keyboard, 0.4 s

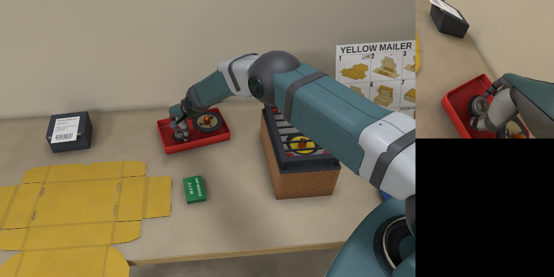R -114 803 870, 0 100 0, -54 0 84, 33, tips 15 14 124, 15 81 125, 7 44 67. Base. Camera 839, -2 69 72, 100 3 0

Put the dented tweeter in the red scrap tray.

> r13 x1 thumb 0 1 0 index 0 -1 0 middle 0 0 5
